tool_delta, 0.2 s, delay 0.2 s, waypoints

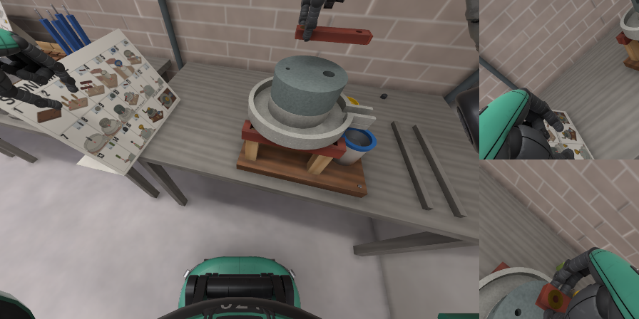R 135 115 395, 1 100 0, 17 0 98, 22, tips 15 26 124, 23 64 126, 5 63 125, -10 43 56, -22 42 51. L -330 176 266, 11 97 24, -41 26 -88, 13, tips 15 -27 124, 15 -68 125, 7 -43 74, -10 -40 66, -22 -39 59. Base. Head 0 42. Camera 468, 0 83 56, 100 0 0

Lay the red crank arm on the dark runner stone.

R600481504500501500486t501526491i499487496m500487494r500500500l501499501 L500500500500501500501t500500500i500499499m500500500r500500500l500500499 B500500500 E501500
